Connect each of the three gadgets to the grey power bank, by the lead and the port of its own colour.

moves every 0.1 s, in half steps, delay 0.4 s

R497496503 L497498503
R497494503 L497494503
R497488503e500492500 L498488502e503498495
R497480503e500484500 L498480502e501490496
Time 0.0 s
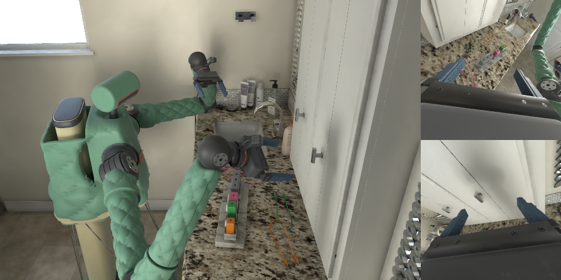C530 R550646474588534532520534408110e442735441 L504671647535549420414483452110e490738774

R497472503e500476500 L497474503e502482498
R497464503e500468500 L497466503e502474498
R496456501e498460498 L496458501e503466495
R496450501e498452498 L496450501e505460495
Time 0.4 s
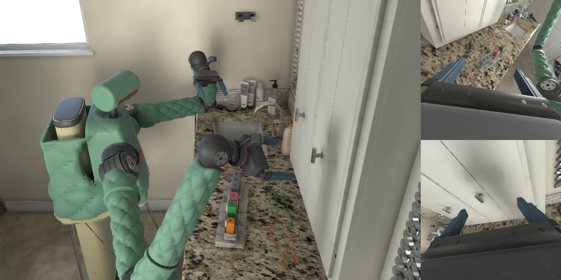C530 R551644474588534532520535408110e442733441 L504669647535549420414483452110e491736774

R497450503e495450497 L497452503e505462495
R497454503e495454497 L497456503e503466495
R497456503e498458498 L497456503e503466495
R497458503e500462500 L497458503e501468496
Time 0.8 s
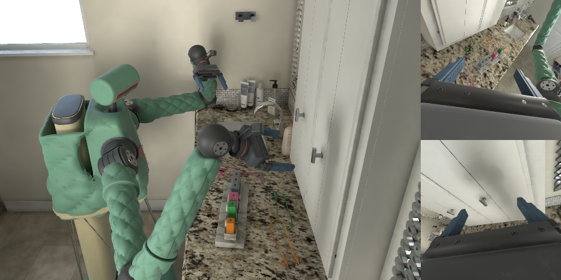C530 R550636474588534532520535408110e441727441 L504662647535549420414483452110e491730774

R497458503e500460500 L497460503e501468496
R497454503e500456500 L498456502e501464496
R496452501e500456500 L498454502e503462495
R496456501e500460500 L496458501e503466495
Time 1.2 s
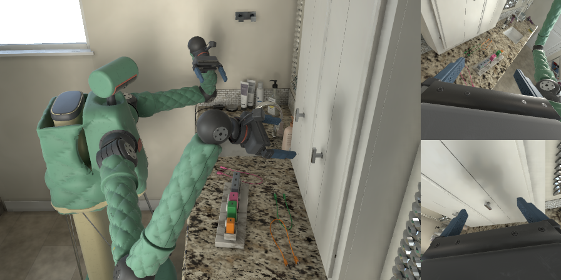C530 R550627474588534532520534408110e441717440 L504652647535549420414483452110e491720773

R497458503e500460500 L496458501e501466496
R497456503e500458500 L497456503e502464498
R497456503e498458498 L497456503e501466496
R495454503e498454498 L497456503e503466495
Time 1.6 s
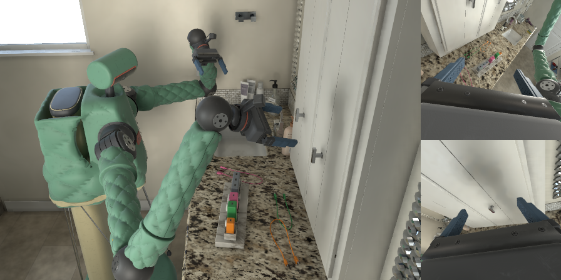C530 R551617474588534532520535408110e441706440 L504642647535549420414483452110e491709773

R495454503e500458500 L497456503e503466495
R497458503e500462500 L497460503e501468496
R497456503e498456500 L497456503e501466496
R497452503e500454500 L497454503e501462496
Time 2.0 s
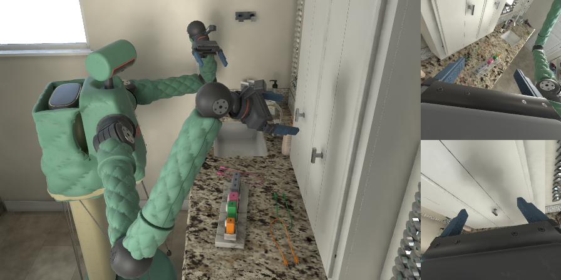C530 R551609474588534532520535408110e441699440 L504634647535549420414483452110e491702774

R497452503e500456500 L497454503e503464495
R497454503e500456500 L497456503e503464495
R497454503e498456498 L496456501e503464495
R495456503e498458500 L496456501e503466495
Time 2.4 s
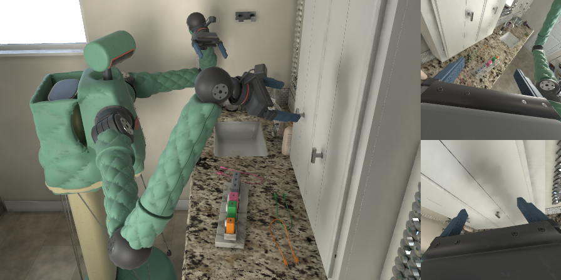C530 R550599474588534532520535408110e441690440 L504625647535549420414483452110e491693774

R495454503e500458500 L497454503e503464495
R497454503e500456500 L497454503e501464496
R497452503e498454498 L497454503e503464495
R497454503e498454498 L497454503e503464495
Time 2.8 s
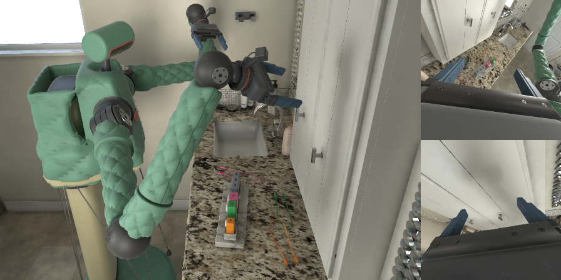C530 R550589474588534532520535408110e441678440 L504615647535549420414483452110e491681773

R497456503e498458498 L497458503e501466496
R495458503e500460500 L497458503e501468496
R495460503e505466503 L497462503e500470498
R497468503e505474503 L497470503e500478498
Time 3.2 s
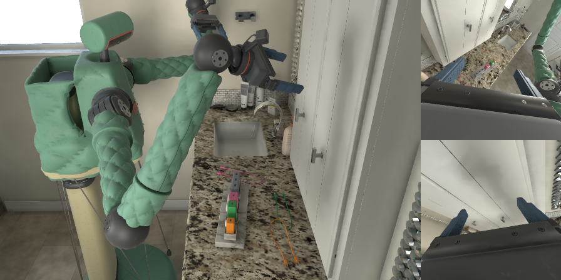C530 R551580474588534532520534408110e441669440 L504605647535549420414483452110e491672773

R497476503e502480502 L497478503e502488498
R497486503 L497486503
hold
hold
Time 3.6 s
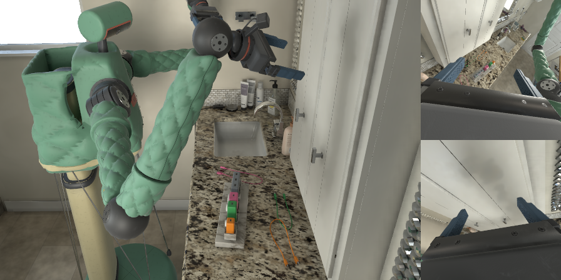C530 R550572474588534532520535408110e442663441 L504598647535549420414483452110e491665774

hold
hold
B498497500
B495490500
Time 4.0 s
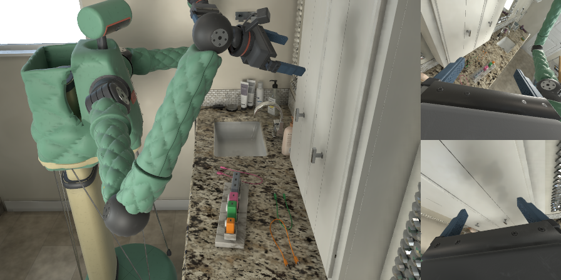C530 R551571474588534532520535408110e442661441 L504596647535549420414483452110e490663774

B491482501
B487475501
B483468500
B480461500
B478458501
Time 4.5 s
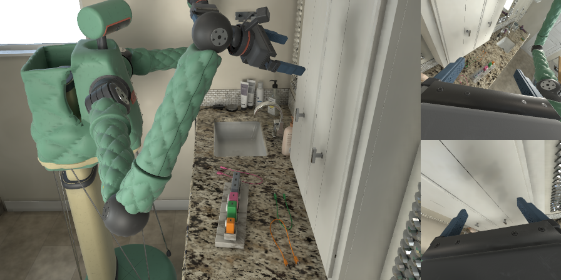C530 R550570474588534532520534408110e441661439 L503597646535549420414483452110e490662772

B477455501
B476454501
B477456501
B478457500
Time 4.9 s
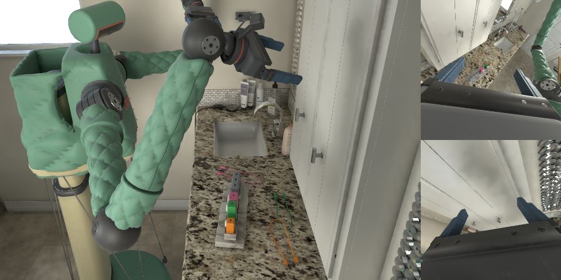C530 R544571455588534532520535408110e435662420 L497596628536549420414483451110e483662752

B480461500
B482466500
B485472500
B489480500
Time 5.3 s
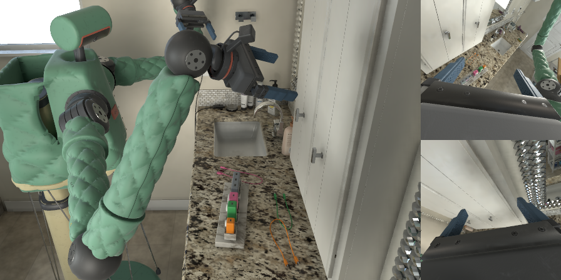C530 R537571435588534532520535408110e428660399 L490596607536549420414483451110e475663733

B494489501
hold
hold
hold
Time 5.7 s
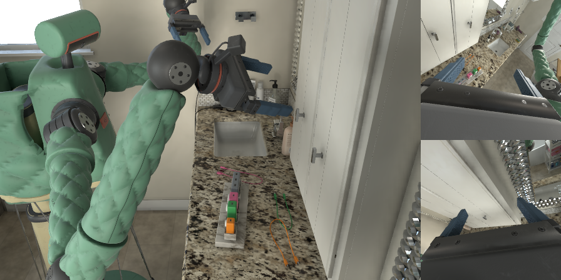C530 R532571420588534533520535408110e424660386 L485596592536549420414483451110e470663720

hold
hold
hold
hold
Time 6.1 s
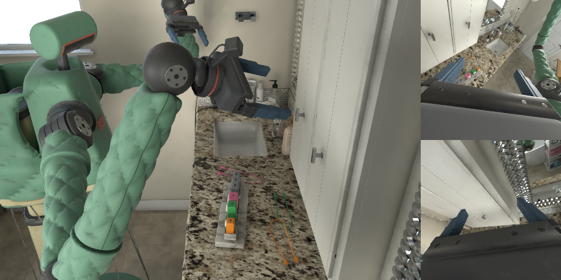C530 R532570420588534533521534408110e423659385 L484596592536549420415483451110e469664719

hold
hold
R506504527500500500460 L497498505
R516516548500500500460
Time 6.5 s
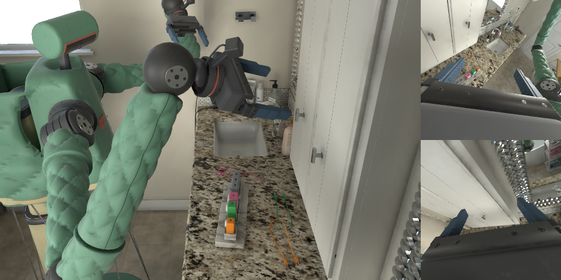C530 R532571419588534533520535408110e424661385 L484596591536549420414483451110e470662718

R526536562500500500460
R527554570500500500460
R528564572500500500460
R526566572502500502463
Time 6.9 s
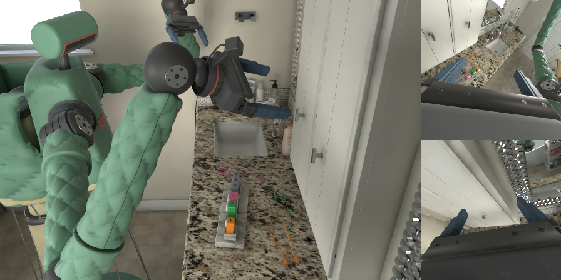C530 R534572423588534533521535408108e424661385 L484596591536549420415483451110e470663718

R524570573506502509500
R522576571512504518500
R521578567518506527500
R520584565522508534500
